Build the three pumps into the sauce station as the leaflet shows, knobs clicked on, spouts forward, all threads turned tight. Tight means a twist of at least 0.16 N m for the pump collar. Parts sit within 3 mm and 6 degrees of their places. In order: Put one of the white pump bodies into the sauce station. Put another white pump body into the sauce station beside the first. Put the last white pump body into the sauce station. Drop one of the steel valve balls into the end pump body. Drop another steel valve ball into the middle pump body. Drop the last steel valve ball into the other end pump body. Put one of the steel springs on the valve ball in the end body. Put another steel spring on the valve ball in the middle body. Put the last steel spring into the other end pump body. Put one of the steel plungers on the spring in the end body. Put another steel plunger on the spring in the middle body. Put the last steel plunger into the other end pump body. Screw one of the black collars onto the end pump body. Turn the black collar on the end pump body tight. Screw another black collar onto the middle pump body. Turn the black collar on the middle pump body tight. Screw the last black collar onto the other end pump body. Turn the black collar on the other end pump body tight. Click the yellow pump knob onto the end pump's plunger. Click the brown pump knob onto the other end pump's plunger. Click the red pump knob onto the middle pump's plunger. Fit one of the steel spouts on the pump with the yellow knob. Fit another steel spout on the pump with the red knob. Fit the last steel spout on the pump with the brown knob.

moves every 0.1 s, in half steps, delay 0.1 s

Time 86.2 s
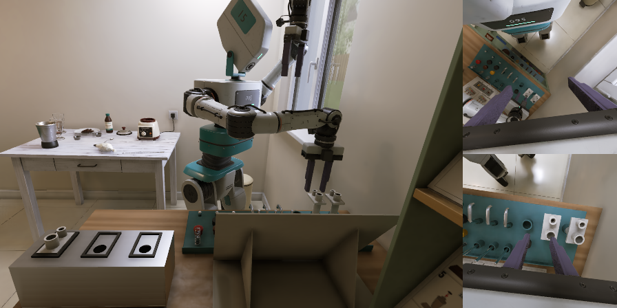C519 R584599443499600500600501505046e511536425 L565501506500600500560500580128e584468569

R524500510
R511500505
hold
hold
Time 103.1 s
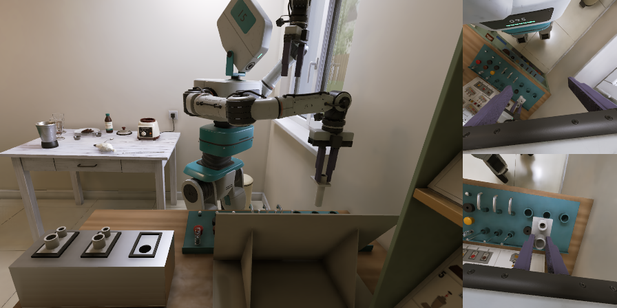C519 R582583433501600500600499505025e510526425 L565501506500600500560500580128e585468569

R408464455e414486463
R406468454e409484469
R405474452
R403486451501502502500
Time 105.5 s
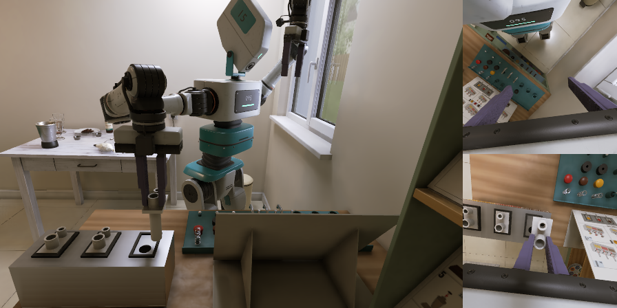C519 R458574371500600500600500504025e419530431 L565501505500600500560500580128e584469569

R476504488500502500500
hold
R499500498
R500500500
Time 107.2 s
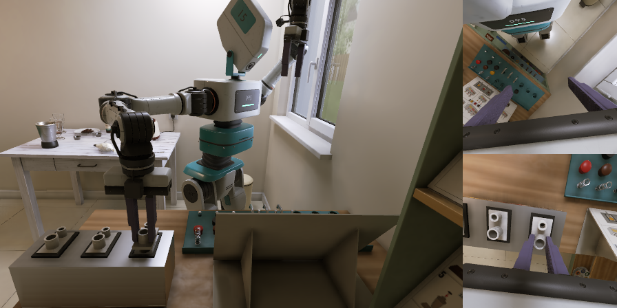C519 R453597368500600500600500503025e416531433 L565501505500600500560500580128e584468569

hold
hold
R500504500
R500510500
R500514500
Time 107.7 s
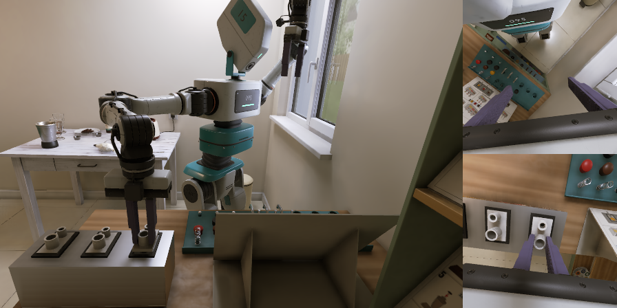C519 R453598368500600500600500503025e416531433 L565501505500600500560500580128e584468569

R500512500
R500508500
hold
hold
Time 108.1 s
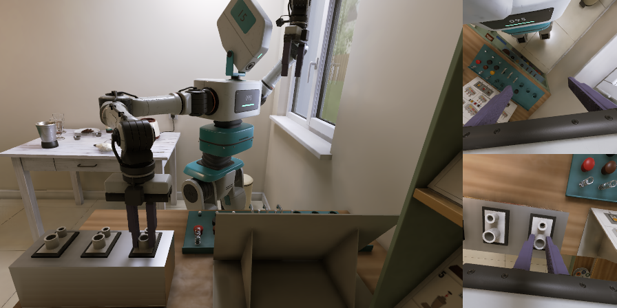C519 R453600368500600500600500503025e416531433 L565501506500600500560500580128e584468569

hold
R500502500500500500521
hold
hold
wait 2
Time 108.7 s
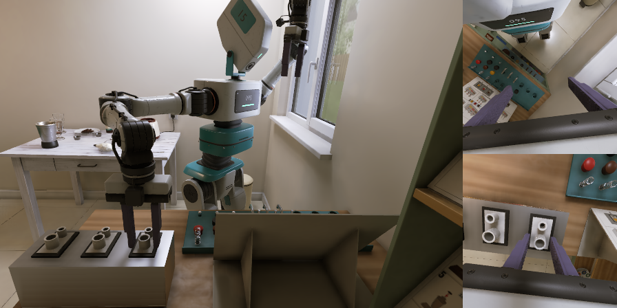C519 R453601368500600500600500503046e416531433 L565501505500600500560500580128e584468569

hold
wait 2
R500480500
R501460504500500500486
R508452525
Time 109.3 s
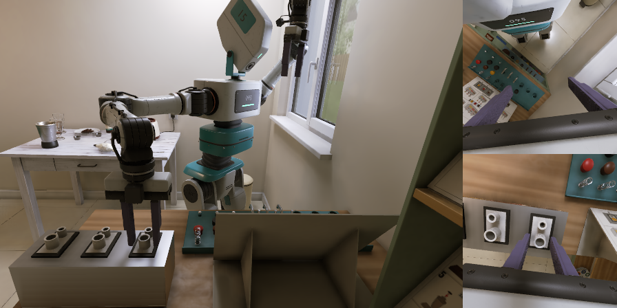C519 R453598368500600500600500503046e416531433 L565501505500600500560500580128e584468569

R515458549502498500500
R523480576504498501500
R530504596506500499500e473508535
R532526603508500500500
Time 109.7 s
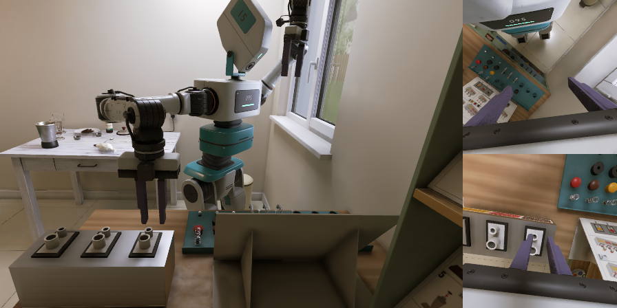C519 R457591381500600501600500504032e411531437 L565501506500600500560500580128e584468569

R533542601508500500500
R531550600508500500500
R531552598508498500500
R531552598509498498500e489502520
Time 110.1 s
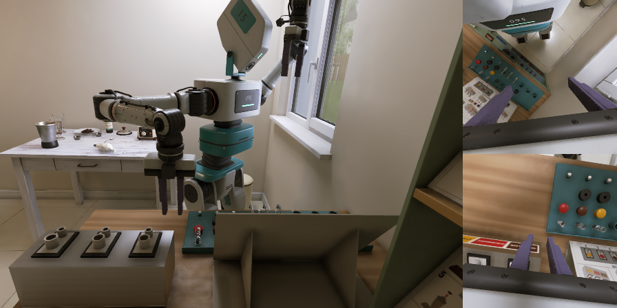C519 R464600403499600506600501504032e406531444 L565501505500600500560500580128e584468569

R531552598509500498500e492506517
R532550596506500499500
R532550596506500499500
R530552596508500500500
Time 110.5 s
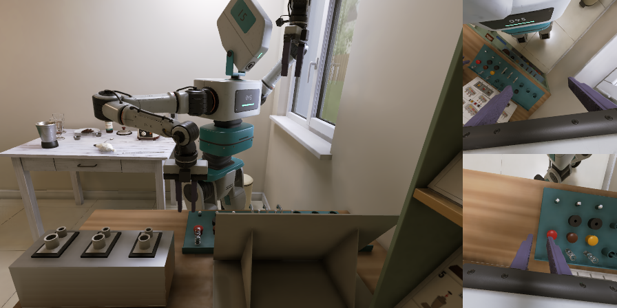C519 R471611424499599510600501505032e404531447 L564501506500600500560500580128e585468569

R529548592506498499500e510498484
R526540578505498497500e513502481
R520532562504500499500e513502481
R512522542504500499500e513500482
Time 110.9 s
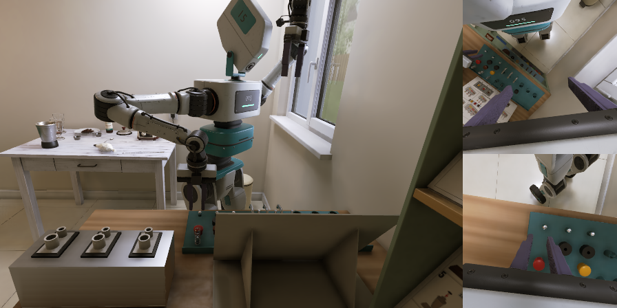C519 R477621442499599514600500505032e406531444 L565501505500600500560500580128e584469569

R508512525e507500489
R503504511e503500495
R501502504e500500498
Re500500500
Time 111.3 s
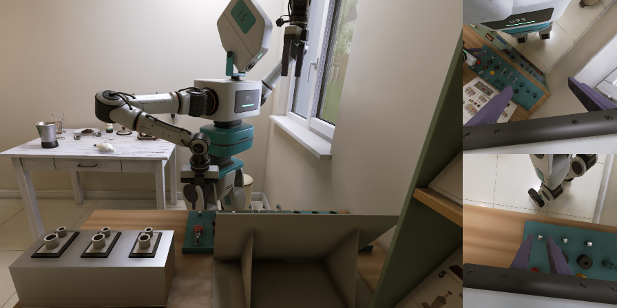C519 R478624447499599515600500505032e408531441 L565501506500600500560500580128e584468569

hold
R500502500
R500516500
R500528502
R499528504
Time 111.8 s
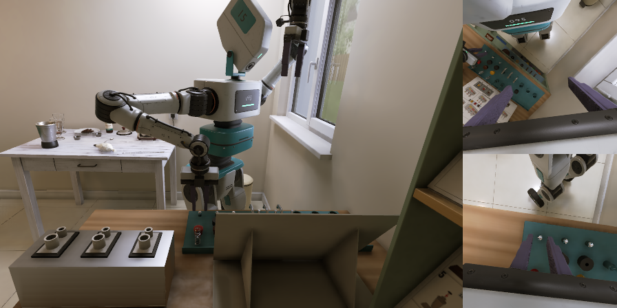C519 R478626448499599516600500505032e409531440 L565501506500600500560500580128e584468569

R499522504
R500512502
hold
hold
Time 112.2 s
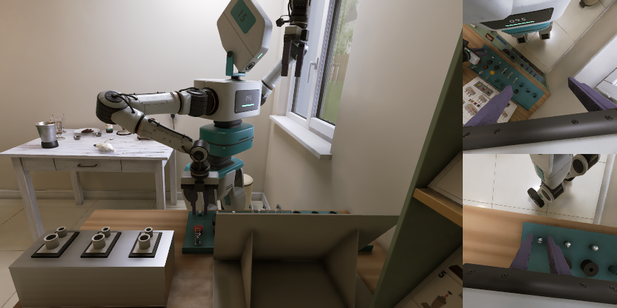C519 R478630448499599516600500505032e411531438 L565501505500600500560500580128e584468569

R500500500500500500468
hold
hold
hold
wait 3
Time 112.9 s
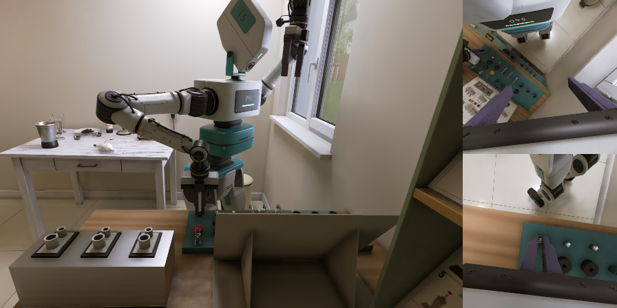C519 R478630448499599516600500505010e411531438 L565501505500600500560500580128e584468569

hold
R499482498
R494464492
R477456476e463500542
R458456455498500500500e454502561
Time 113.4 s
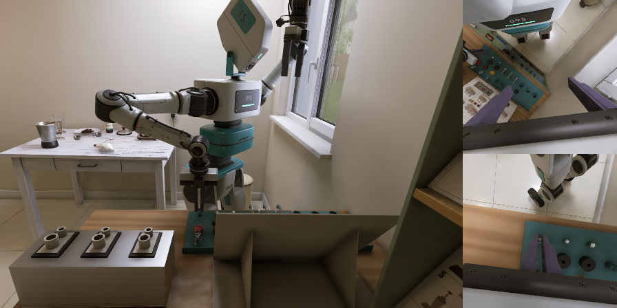C519 R477625447499599516600500506010e409530441 L565501505500600500560500580128e584468569

R443462441496500501500
R432466432496502501500
R429468427496502501500
R431468428496500501500e482502541
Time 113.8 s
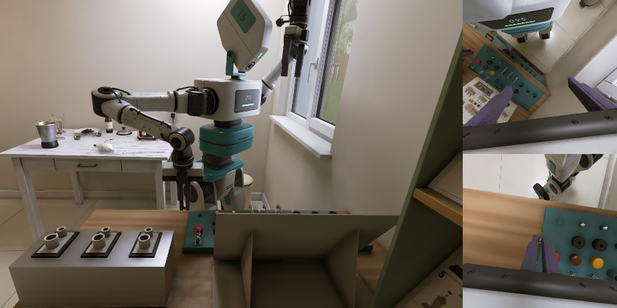C519 R464616433500599513600499505010e400529454 L565501505500600500560500580128e585468569

R431468428496500501500e488504530
R431466428496500501500e490502524
R431468428495500503500e495500511
R433468428495500503500
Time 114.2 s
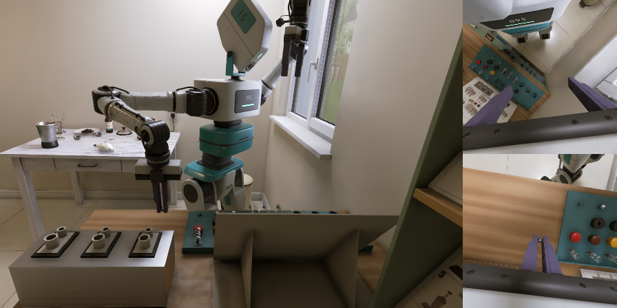C519 R449609418500599510600499505010e396529462 L565501506500600500560500580128e584468569

R431468428496500501500
R431468428494500501500
R431466428e505504487
R431466428495500503500
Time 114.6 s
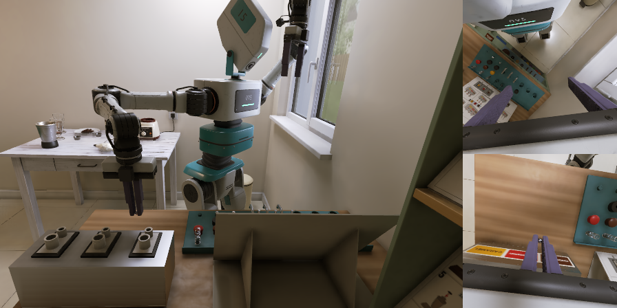C519 R434602402500600507600499505010e396528462 L565501505500600500560500580128e585468569

R431468428495500503500
R431470428493502502500
R432470426494502501500
R432472426496500501500
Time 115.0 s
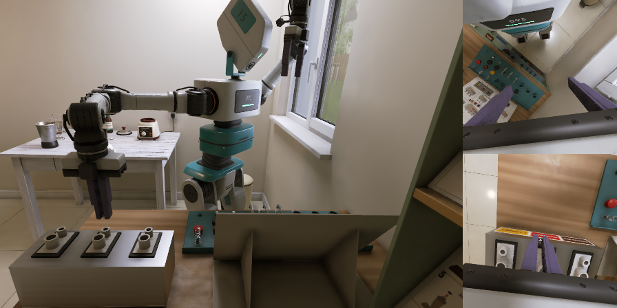C519 R419594386501600504600499504010e398528457 L565501505500600500560500580128e585468569

R431482428495500503500
R433492430493500502500
R444502441
R459512457495500503500
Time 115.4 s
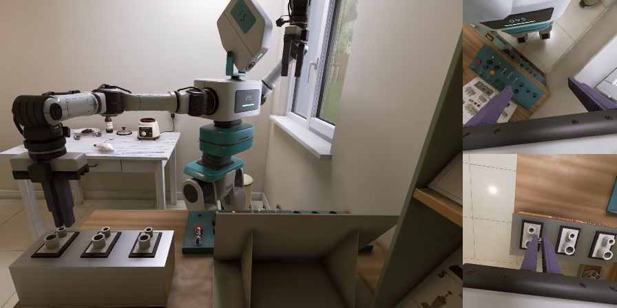C519 R405591371502600502600498504010e404528446 L565501505500600500560500580128e585468569

R480518474
R494518490
R500512498
R500504500
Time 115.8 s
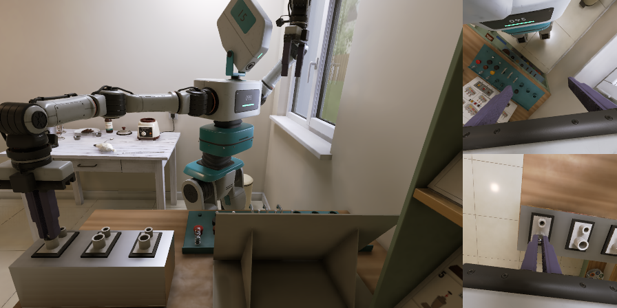C519 R401594367500600500600500504010e408528441 L565501505500600500560500580128e585468569

hold
hold
R500500500500500500522
hold
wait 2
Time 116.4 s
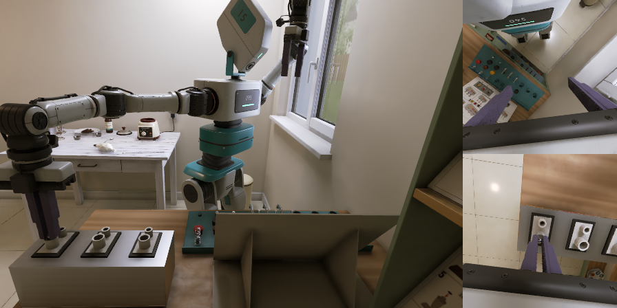C519 R401595367500600500600500504010e408528441 L565501505500600500560500580128e585468569

hold
hold
hold
hold
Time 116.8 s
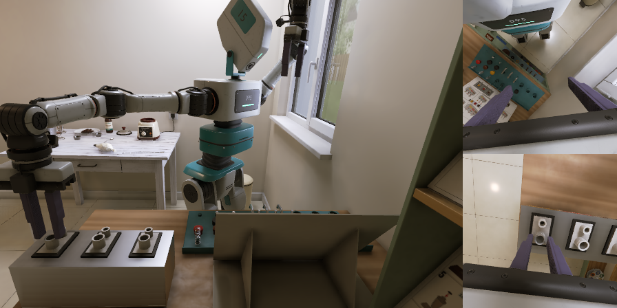C519 R401595367500600500600500504032e408528441 L565501505500600500560500580128e585468569

hold
R505484503
R514470512
R537476532502500500500e478502530
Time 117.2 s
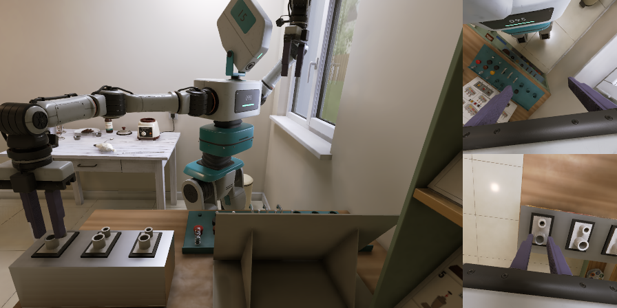C519 R401593367500600500600500504032e408528442 L565501505500600500560500580128e585468569

R563492555e466508545
R576504566502500499500e467502550
R581510573504500499500e472500547
R583516574
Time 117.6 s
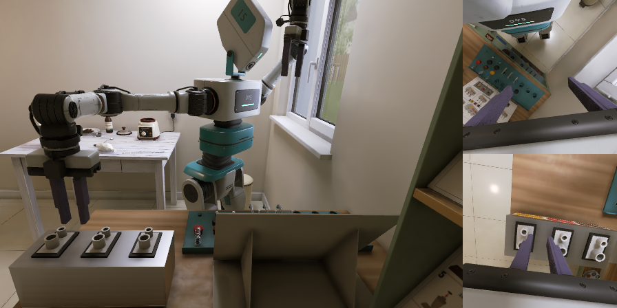C519 R413591377499600500600501504032e402528451 L565501505500600500560500580128e585468569

R583522572504500499500
R581530571505500497500
R582534570505500497500e492506517
R580536569505500497500e496508509
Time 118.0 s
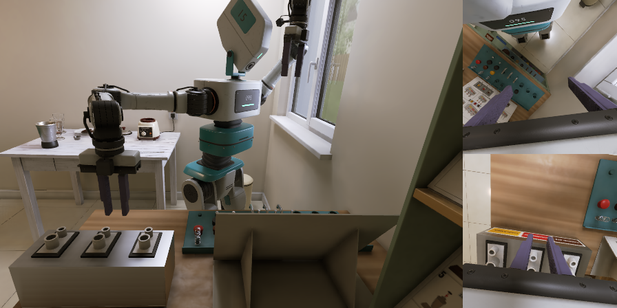C519 R430595393499600502600501504032e398528458 L565501506500600500560500580128e584468569

R580536569e499502504
R580534569504500499500e501502496
R580534569e505502487
R580536569504498499500e507502481
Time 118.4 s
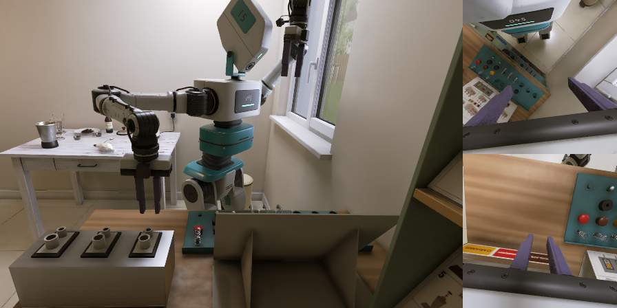C519 R448603408499600504600501504032e397529459 L565501506500600500560500580128e584468569

R580536569505498497500e513502472
R580534569e519502464
R580534569504500499500e526502451
R578534569e535506441
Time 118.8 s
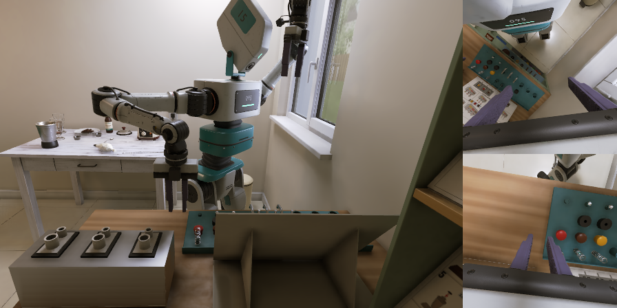C519 R465610423499600506600500505032e400529453 L565501505500600500560500580128e584469569

R578534569504500499500
R578534567
R575534564502500499500
R564528557502500499500
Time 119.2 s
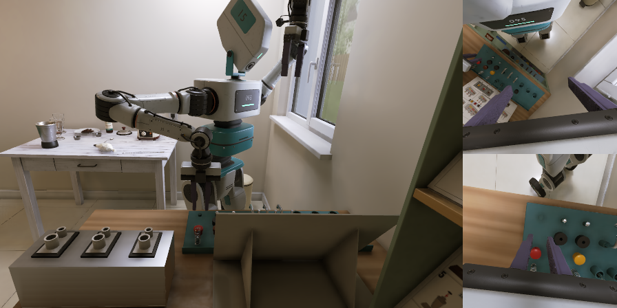C519 R482618437499600509600501505032e411530438 L565501506500600500560500580128e584468569

R551520545502500499500
R534514529
R519508517502500499500
R508504508
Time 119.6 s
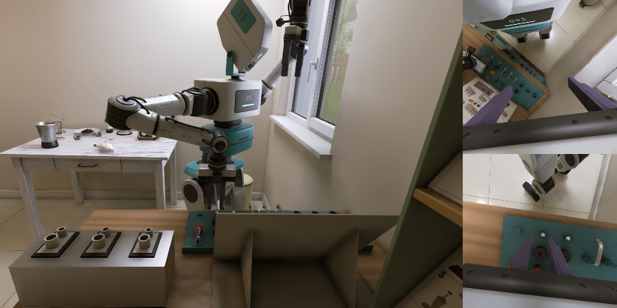C519 R493623447499600510600501505032e424533427 L565501505500600500560500580128e584468569

hold
hold
hold
R500514500
R500530502
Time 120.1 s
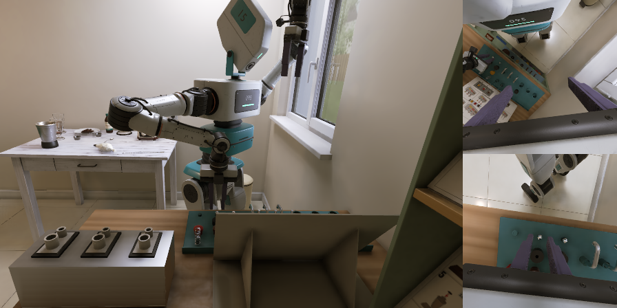C519 R494624449499599511600500505032e425533426 L565501505500600500560500580128e585468569

R500530502
R500522502
hold
R500504500
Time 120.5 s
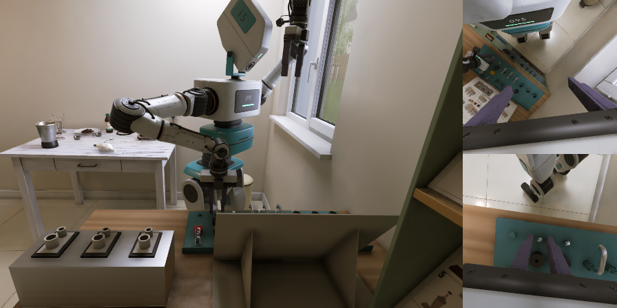C519 R494629449499599511600500505032e427534424 L565501505500600500560500580128e585468569

hold
R500500500500500500468
hold
hold
hold
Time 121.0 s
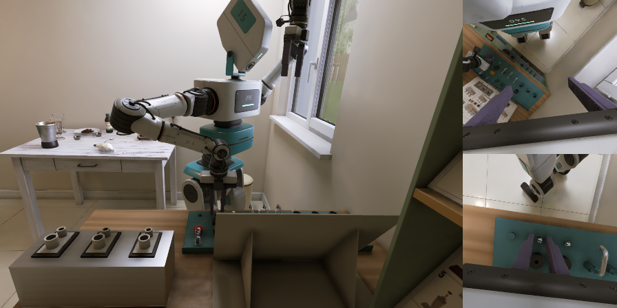C519 R494630449499599511600500505017e428534424 L565501505500600500560500580128e585468569

hold
hold
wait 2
R498482500
R494464492
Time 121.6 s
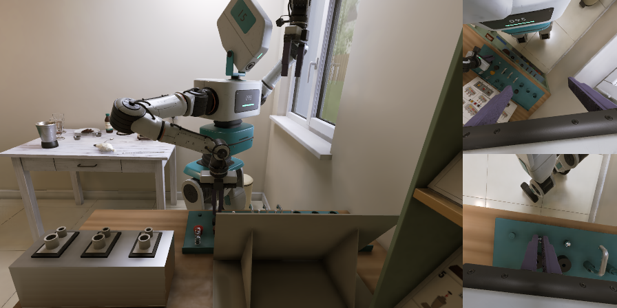C519 R494629449499599511600500505010e428534424 L565501505500600500560500580128e585468569

R476456471498500500500
R457454448
R442458432498500500500e429490561
R437462423498500501500e435496562
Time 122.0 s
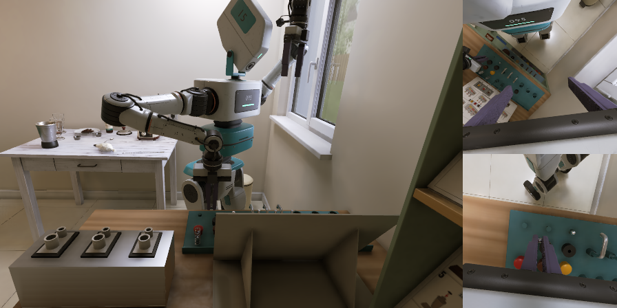C519 R488619441500600510600499505010e418531431 L565501506500600500560500580128e585468569

R435464420496500501500e446498559
R435464422e459500550
R435464422496500501500e467502541
R435464420e478502530
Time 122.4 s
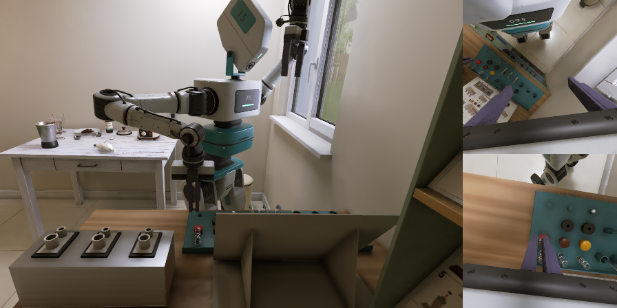C519 R474611424500600508600499505010e405530445 L565501506500600500560500580128e584468569

R435464420496502501500e485500521
R435464420e490500516
R435464422496500501500e494500507
R435466422495500503500
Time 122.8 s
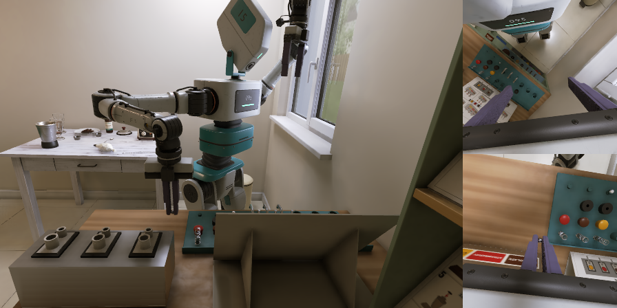C519 R459603407501600506600499504010e402531451 L565501506500600500560500580128e585468569

R433466422495500503500
R435466420496500501500
R435466420496500501500e509502482
R435468420e516506475
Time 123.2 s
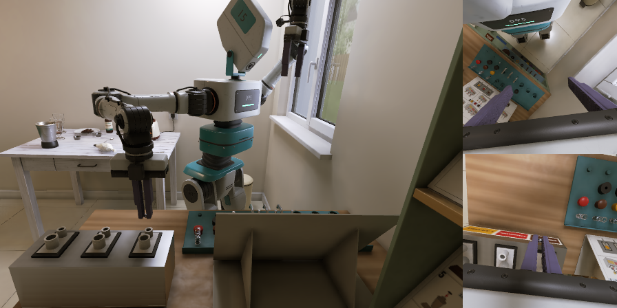C519 R445596389501600504600499504010e402530450 L565501506500600500560500580128e585468569

R436474418495502503500
R437484421495502503500
R446498433
R459512449496500501500
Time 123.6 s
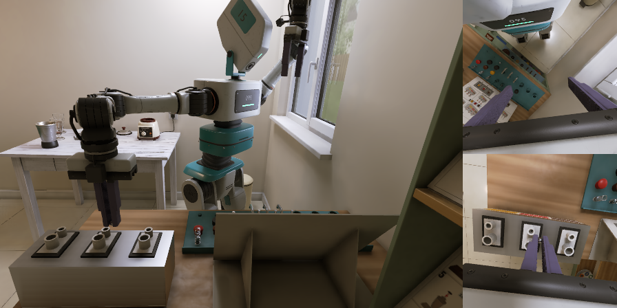C519 R431591373501600502600499504010e406530443 L565501505500600500560500580128e585468569

R479518470
R492520490
hold
hold
